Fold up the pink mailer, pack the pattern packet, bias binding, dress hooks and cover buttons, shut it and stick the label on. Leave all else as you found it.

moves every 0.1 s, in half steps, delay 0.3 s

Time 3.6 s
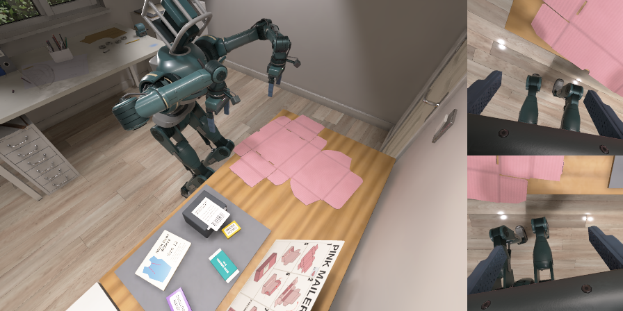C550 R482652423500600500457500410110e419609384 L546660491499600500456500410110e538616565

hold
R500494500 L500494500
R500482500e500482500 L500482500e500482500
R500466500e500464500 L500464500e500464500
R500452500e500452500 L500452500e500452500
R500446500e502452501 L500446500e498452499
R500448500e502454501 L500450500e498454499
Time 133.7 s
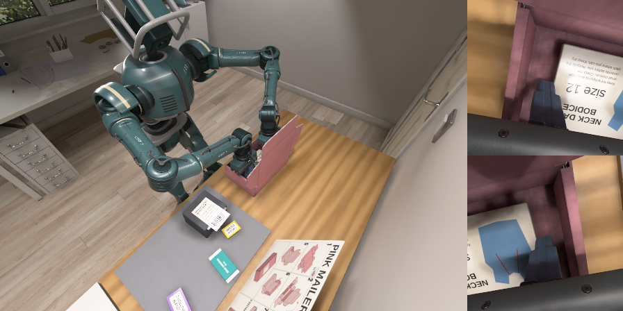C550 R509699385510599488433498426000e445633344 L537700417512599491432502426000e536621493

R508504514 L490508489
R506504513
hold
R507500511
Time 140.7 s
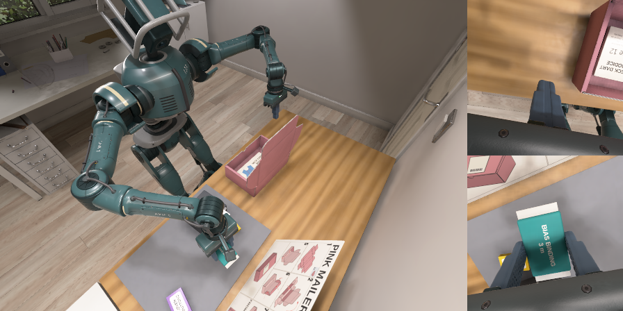C550 R488678311510599490426500432051e407622325 L544669449512599491432501427000e529612529

R498498612502496501500e518494502
R502498613
R511498611502496501500
R524500608502496501500
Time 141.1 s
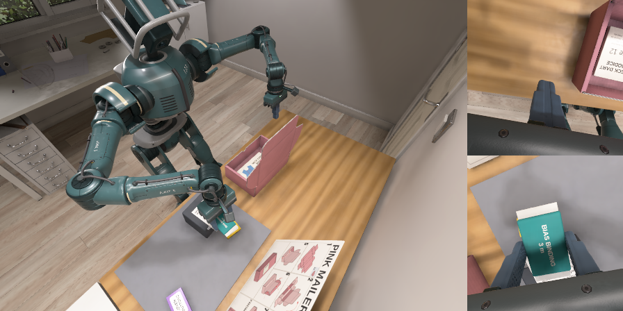C550 R487676333510599489428500431051e408622325 L544669449512599491432501427000e529612529

R538500604
R552500597500498500500e585498530
R561500591500496500500e589494539
R568500588e591496548
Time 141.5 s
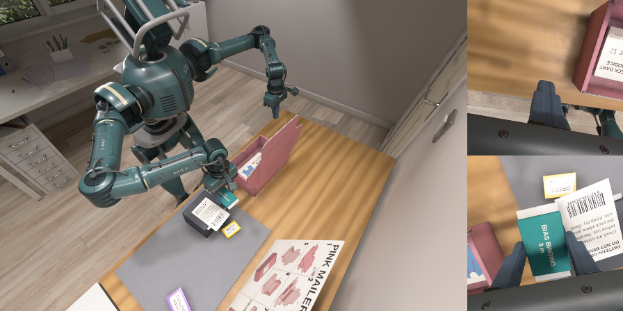C550 R491676356510599490430500429051e420622328 L544669449512599491432501427000e529612529

R569500586501496498500e586498554
R569500586
R569498586501496498500
R571500587
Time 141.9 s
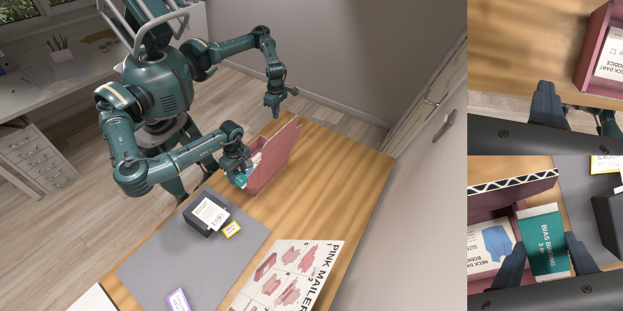C550 R504676375509599490431499428051e439621338 L544669449512599491432501427000e529612529

R570500584498496499500
R569504586e568500588
R567510585e559498589
R560536573
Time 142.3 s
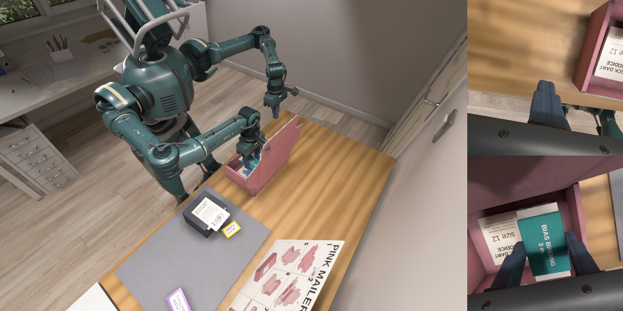C550 R518676393510599491433500426051e455622353 L544669449512599491432501427000e529612529

R549562557
R527588531
R511596509
R501574498
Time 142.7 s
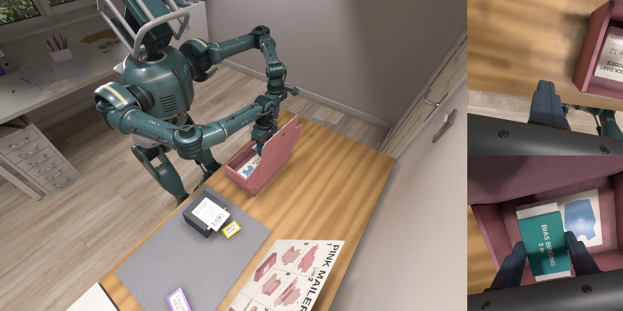C550 R531681409510599490433499425051e466625371 L544669449512599491432501427000e529612529

R499540497
R501522498
R500518500500500500511
R500512500
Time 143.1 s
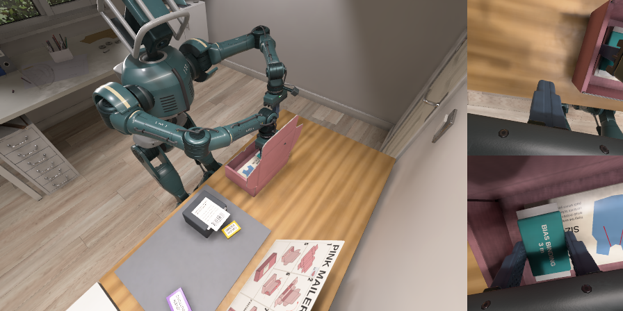C550 R534697412510599490433500425051e467633374 L544669449512599491432501427000e529612529

hold
hold
hold
hold
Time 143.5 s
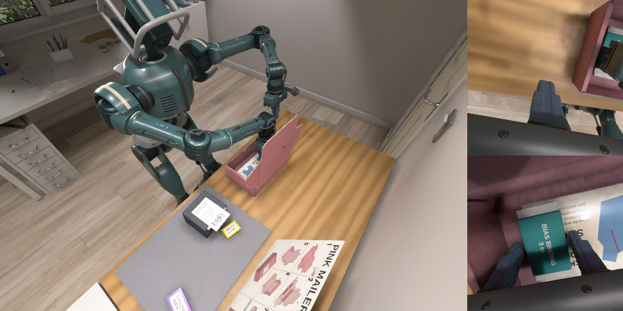C550 R534700412510599490433500425062e467635375 L544669449512599491432501427000e529612529

R500454500e499468490
R497410498
R487392487
R472402473
R452430449502500501500
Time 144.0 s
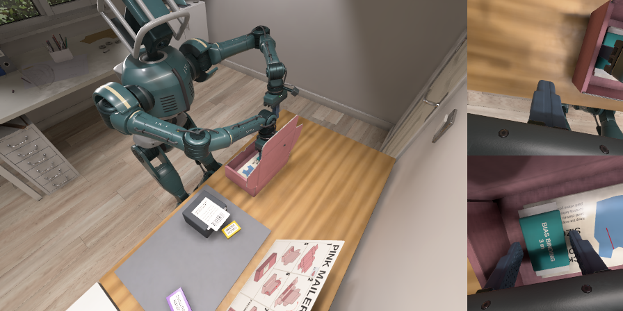C550 R534691412511599490434500425062e467629373 L544669449512599491432501427000e529612529

R434460432502500501503e452476411
R424482422e438486407
R422492420502500501503e432496410
R421500419502502504500e427504416
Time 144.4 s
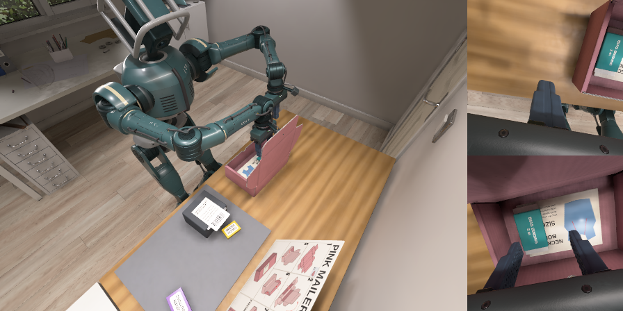C550 R524676402511599491434500425065e460622359 L544669449512599490432501427000e529612529

R419500418505504508503e423504423
R419500418508508510500e419504430
R421500419511508512500e414504438
R422500418511508512500e410502444
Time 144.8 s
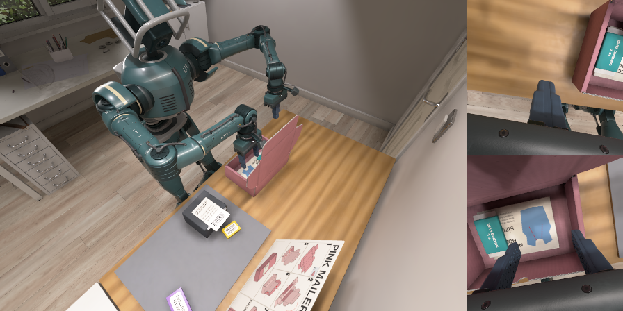C550 R508674386509599492433501426071e444621342 L544669449512599490432501427000e529611529

R422500418511508512505
R432500412511510512500
R445500404511510512500
R475502397511508512500
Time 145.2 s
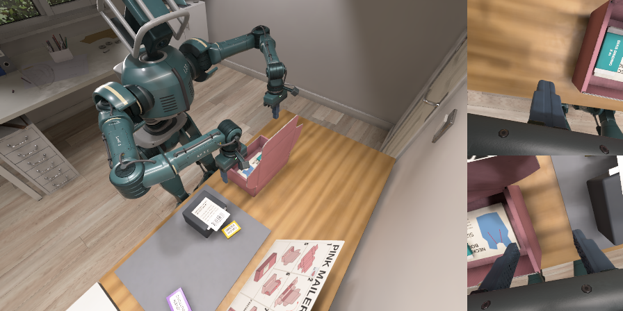C550 R491674369502600500429501430076e425622330 L544669449512599490432501427000e529612529

R504506396511508512500
R532510400511508512500
R548510405510508511500
R553508413508508510500
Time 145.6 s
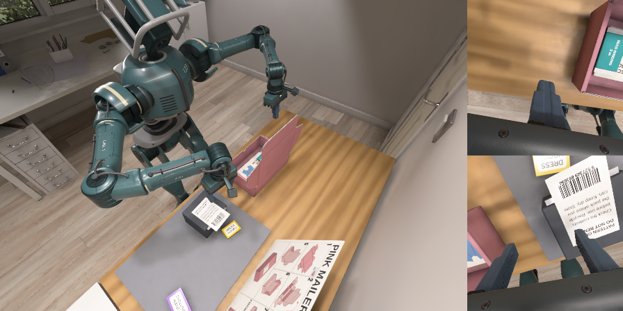C550 R485674348494599509424501435076e415623327 L544669449512599490432501427000e529612529

R552508417507508507500
R537506441506506506500
R518504471
R506500494
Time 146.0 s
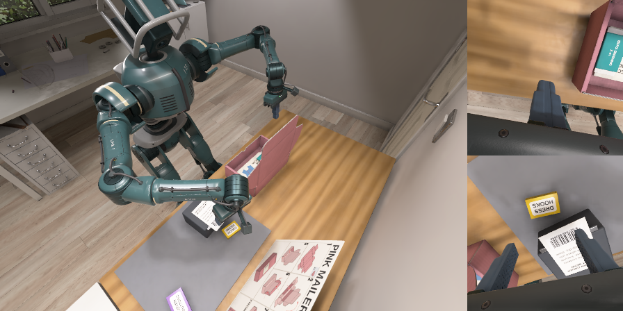C550 R495676329488598518420501440076e427624331 L544669449512599491432501427000e529612529

hold
hold
R501526503497498498500e495506497
R498568506493498496500e487522494
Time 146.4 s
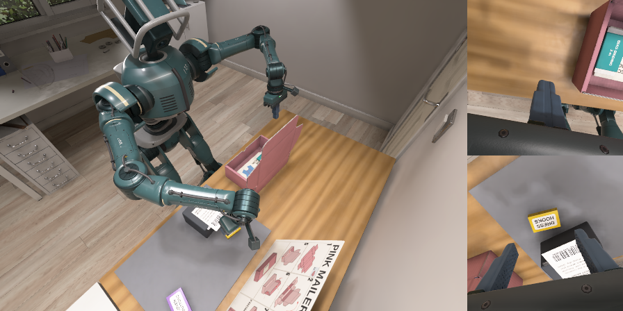C550 R497676326487597519420500440076e431624333 L544669449512599491432501427000e529612529

R493600512492496495500e479536492
R490606515490496494500
R491580511492496495500
R495546508
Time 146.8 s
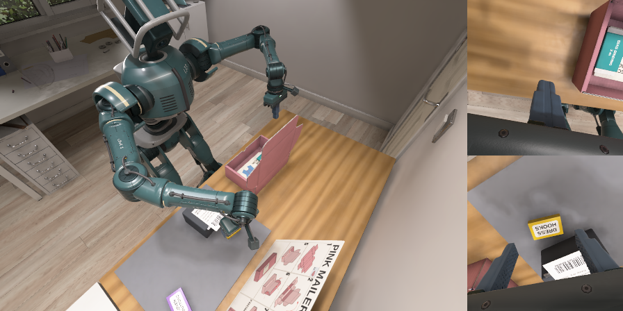C550 R497688327489598515421500439076e429628332 L544669449512599491432501427000e529612529

R498520503
R499516502
R500512500
hold
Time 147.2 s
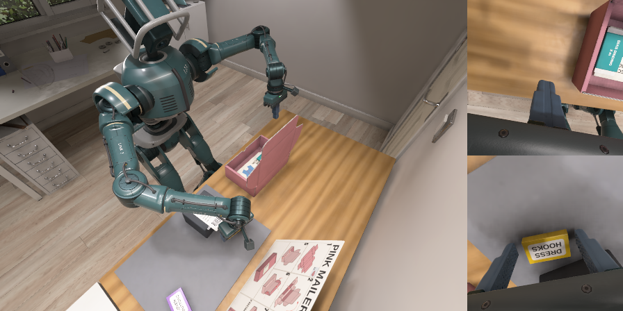C550 R495700329491599511422499438076e427633332 L544669449512599490432501427000e529612529

hold
R500500500500500500472
hold
hold
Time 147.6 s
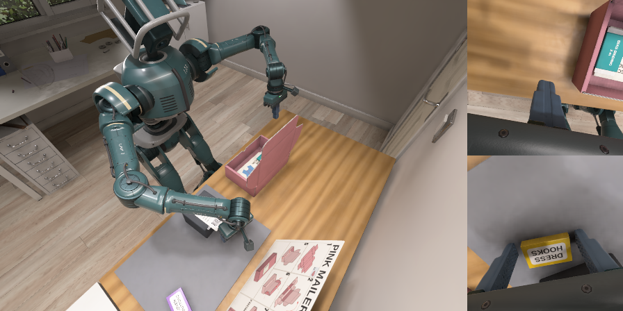C550 R495702329491599511422500438076e427634332 L544669449512599491432501427000e529612529

hold
hold
hold
hold
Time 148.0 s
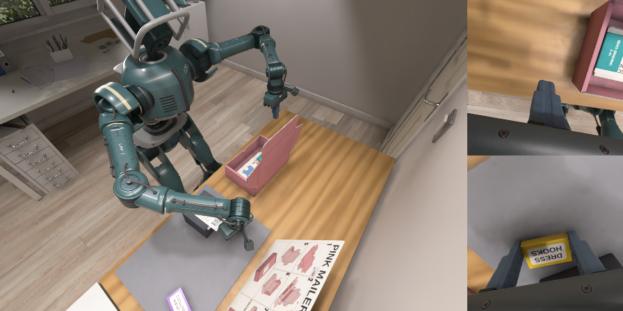C550 R495702329491599511422500438058e427634332 L544669449512599491432501427000e529612529

hold
R514460490
R529420480
R537398490
R529402511e527454510
R503416540e496460495
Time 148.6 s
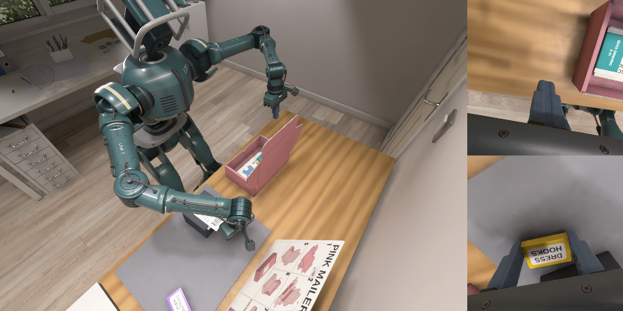C550 R498693327491599511422500438058e429631333 L544669449512599491432501427000e529612529

R475438562e467472481
R446468575502498501500e446490473
R431490579503496499500e435496471
R426504581502494501500
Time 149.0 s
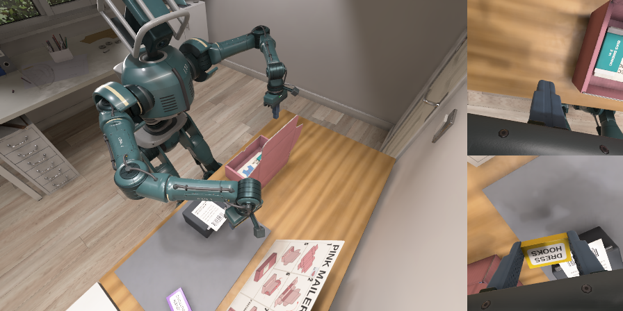C550 R499676333491599510422499438058e429623332 L544669449512599491432501427000e529612529

R428506585502492501500
R447504592503492502500
R473504599503494502500
R511504599502494501500
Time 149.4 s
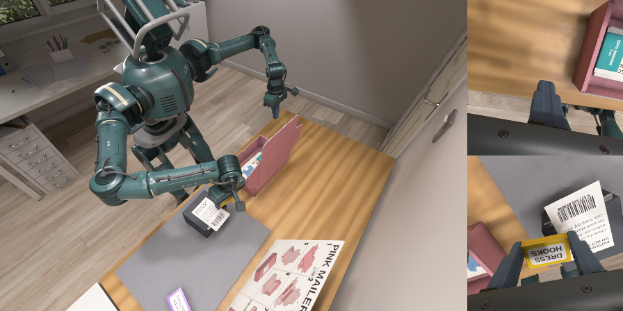C550 R485675350491599510425500434058e417623327 L544669449512599491432501427000e529612529

R546502593502492501500
R565500588502492501500e589500539
R571500583500494500500e592492549
R573500584501494498500
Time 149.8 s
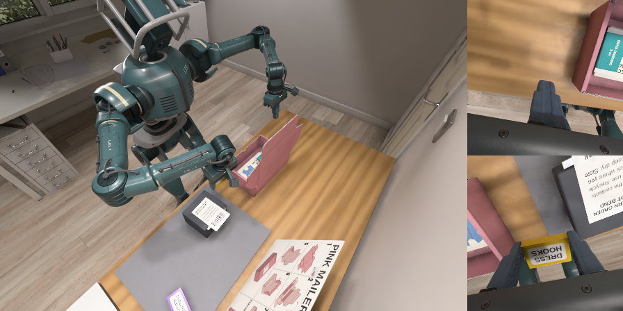C550 R486676370489599511428500431058e425624330 L544669449512599491432501427000e529612529

R574502582501494498500
R574502582501494498500
R572510581501494498500
R561536569
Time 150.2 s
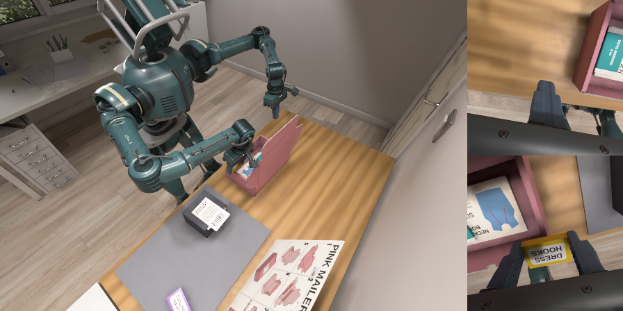C550 R501676387488599511431500427058e444624341 L544669449512599491432501427000e529612529

R547564553
R527590529e523538535
R511600509
R501574498
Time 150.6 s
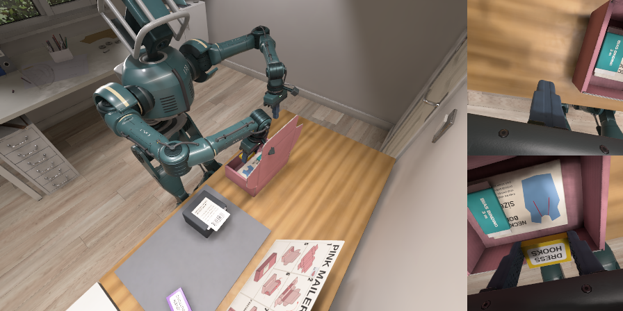C550 R514682402488599511433500426058e457628355 L544669449512599491432501427000e529612529

R499542497
R501520498498500499500
R500518500498500499510
R500510500500500500500
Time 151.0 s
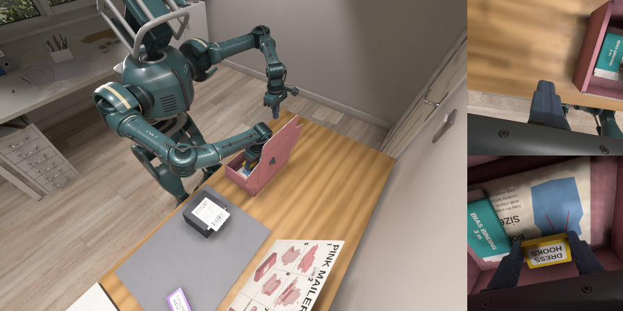C550 R515697403489599511433501426058e458635358 L544669449512599491432501427000e529612529

hold
hold
hold
hold
